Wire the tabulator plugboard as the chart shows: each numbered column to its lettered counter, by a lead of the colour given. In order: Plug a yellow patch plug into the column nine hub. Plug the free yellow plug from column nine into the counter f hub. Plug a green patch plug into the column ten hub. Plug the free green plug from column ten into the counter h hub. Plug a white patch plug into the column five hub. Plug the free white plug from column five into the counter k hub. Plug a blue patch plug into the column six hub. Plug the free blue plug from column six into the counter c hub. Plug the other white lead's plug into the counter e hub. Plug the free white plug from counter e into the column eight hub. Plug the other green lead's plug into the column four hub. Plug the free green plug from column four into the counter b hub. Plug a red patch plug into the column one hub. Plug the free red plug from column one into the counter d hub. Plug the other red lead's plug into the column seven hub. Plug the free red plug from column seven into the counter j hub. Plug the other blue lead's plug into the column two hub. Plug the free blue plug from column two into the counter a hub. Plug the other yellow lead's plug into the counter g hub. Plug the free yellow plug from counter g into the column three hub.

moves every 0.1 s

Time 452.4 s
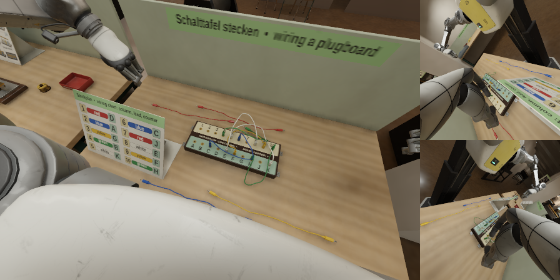C559 R625586292500598520400500500012t516531622i518571624m507547580r489544572e649523203 L436585357512598516421499562013t516470622i518429623m507453580r489456571e364515301 E519559

B488568499
B488568499
B489564499
B490560499
B490554499
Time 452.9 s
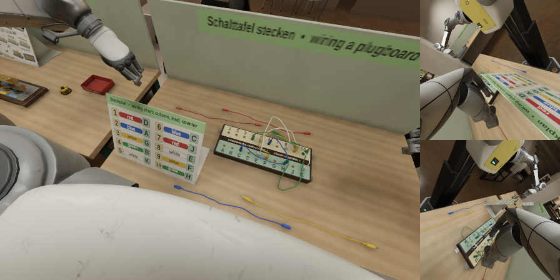C559 R625585292500598520400500500012t516531622i518571624m507547580r489544572e650523202 L436585357512598516421500561013t516470622i518429623m507453580r489456571e365515301 E519559

B491547499
B493539499
B495530500
B496521500
B498511500
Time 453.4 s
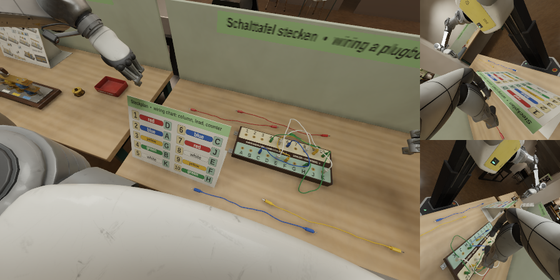C559 R626585292500598520400500500012t516531622i518571624m507547580r489544572e651523202 L437585357512598516421500562013t516470622i518429623m507453580r489456571e366515301 E519559

hold
hold
hold
hold
hold
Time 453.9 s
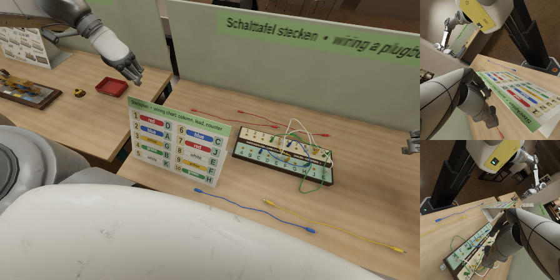C559 R625586292500598520400500500012t516531622i518571624m507547580r489544572e649523203 L436585357512598516421500561013t516470622i518429623m507453580r489456571e364515301 E519559

E497500
E479500
E449500
E416500
E394500
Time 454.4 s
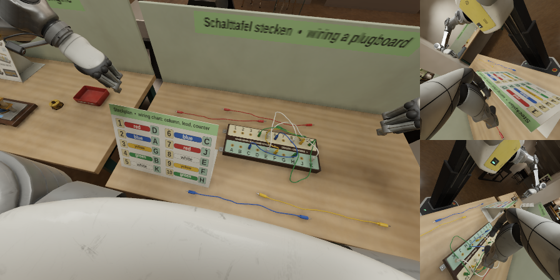C559 R613586313497598520401500483012t516531622i518571624m507547580r489544572e652523228 L416585345509598518412500547013t516470622i518429623m507453580r489456571e355515277 E509559

E390500
E407500
E439500
hold
hold
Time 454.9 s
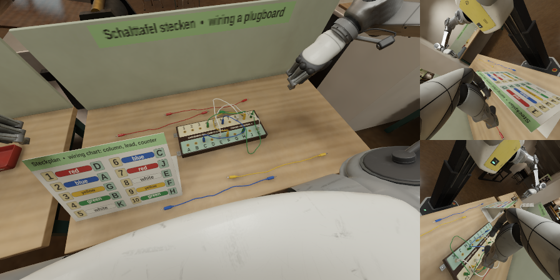C559 R568585354489598516418500443012t516531622i518571624m507547580r489544572e639523294 L376585298501598520400500505013t516470622i518429623m507453580r489456571e349515211 E484559

hold
hold
hold
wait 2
R499500500500501501500
R494502503500503502500
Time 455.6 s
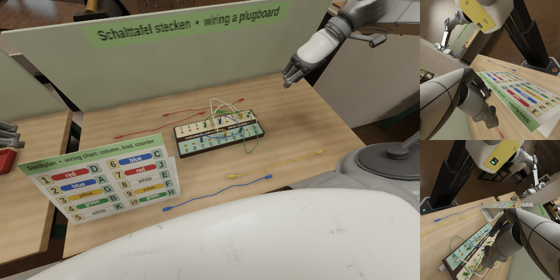C559 R565586355488598516418499443012t516531622i518571624m507547580r489544572e638524296 L375585297500598520400500504013t516470622i518429623m507453580r489456571e349515209 E483559

R487504508501505504500
R479506514501508506500
R472508519501512509500
R466510524500516511500
R461511528499519513500
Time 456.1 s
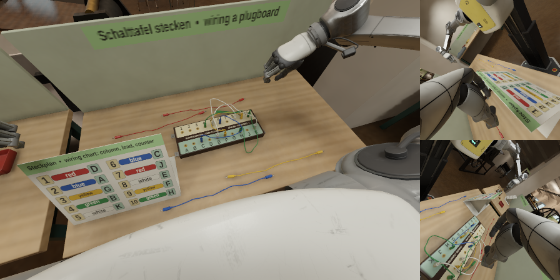C559 R551590366478596520409487461012t516531622i518571624m507547580r489544572e637530302 L375585297500598520400500504013t516470622i518429623m507453580r489456571e349515209 E483559

R458511532499522515500
R456511535497526517500
R456513538495529518500e490532520
R458515540493531519500e486536522
R461517541491534519500e485540519
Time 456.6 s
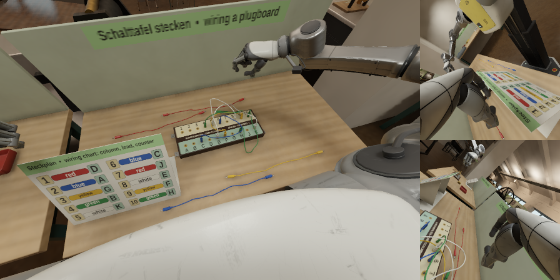C559 R527597386461589525410457511012t516531622i518571624m507547580r489544572e631547313 L375585297500598520400500504013t516470622i518429623m507453580r489456571e350516209 E483559

R466522540488536518500e482541519
R472528538486537518500
R477533535485538517500
R483539529484538515500
R488544522483537513500e475547509
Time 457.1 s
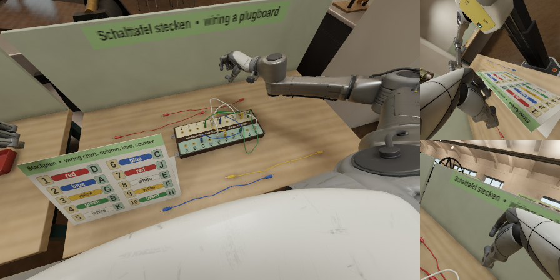C559 R514615405453584528455450574012t516531622i518571624m507547580r489544572e621567322 L375585297500598520400500504013t516470622i518429623m507453580r489456571e350515209 E483559

R493548514482536510500e474547506
R496551505482535508500e473544504
R498551498483533506500e472539503
R500550491484531503500e472536502
R501546486485528501500e473532501
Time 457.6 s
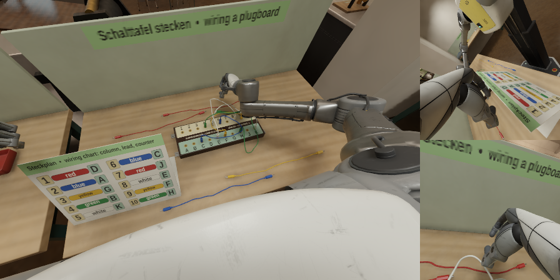C559 R513641406458587527512476596012t516531622i518571624m507547580r489544572e608588324 L375585297500598520400500504013t516470622i518429623m507453580r489456571e350515209 E483559

R501542482487524500500e476528499
R502535481489521499500e478523499
R502529481490517498500e481519499
R502523483492513498500e484515499
R502516487494510498500
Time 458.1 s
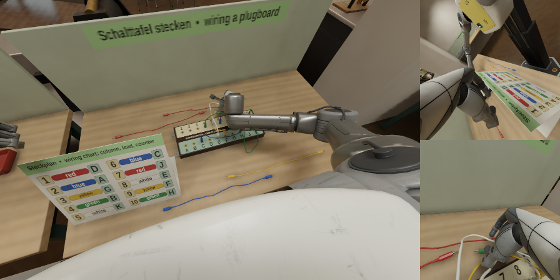C559 R513658397467592522542493591012t516531622i518571624m507547580r489544572e598600322 L375585297500598520400500504013t516470622i518429623m507453580r489456571e350515209 E483559

R501509491496506498500
R501504495498503499500
hold
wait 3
R501499500
R502499500
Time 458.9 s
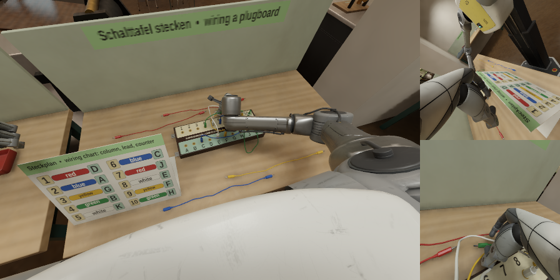C559 R514660395469593521545495589012t516531622i518571624m507547580r489544572e596602322 L375585297500598520400500504013t516470622i518429623m507453580r489456571e350515209 E483559

hold
hold
R500507504501501504500
R500515507501502507500
R500519507501502510500
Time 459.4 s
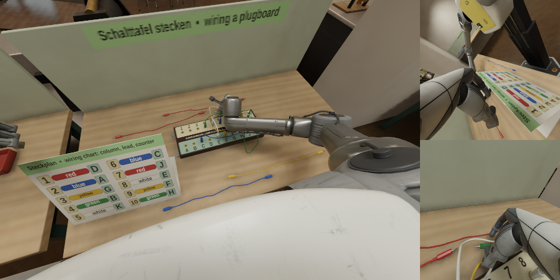C559 R513664398463590522547497588012t516531622i518571624m507547580r489544572e596604321 L375585297500598520400500504013t516470622i518429623m507453580r489456571e350515209 E483559

R501519506502502510500
R501519504502501507500e496510493
R501518503e494507497
R500513502
R500509500
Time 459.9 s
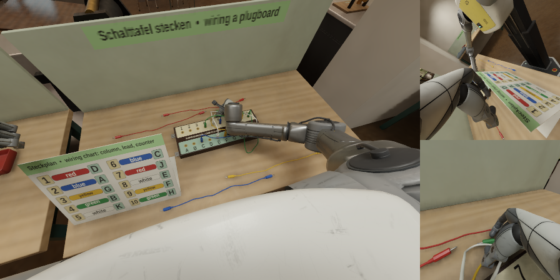C559 R513672400457587524548500588012t516530622i518571624m507547580r489544571e594608318 L375585297500598520400500504013t516470622i518429623m507453580r489456571e350515209 E483559

R501505499501501501500
R502502499
Rt500503500i500497500
Rt501504500i501495500
hold
